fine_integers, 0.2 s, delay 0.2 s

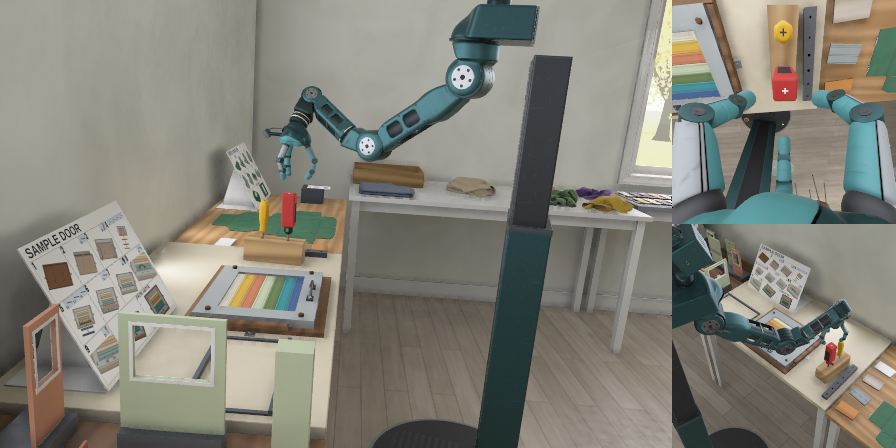R 595 -79 1089, 1 -1 -100, -34 -94 0, 74, tips 0 -46 152, 39 23 152, -39 23 152. Base. Camera -37 1610 1379, 27 -93 -24, -96 -29 7
59476,-7851,108944,30908,-5432,208,7434,0,-4577,15225,3935,2272,15247,-3915,2260,15220,0,0,0

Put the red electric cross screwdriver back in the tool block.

59487,-7861,110252,30905,-5429,170,7476,0,-4603,15228,3979,2266,15251,-3915,2329,15225,-2,0,-2
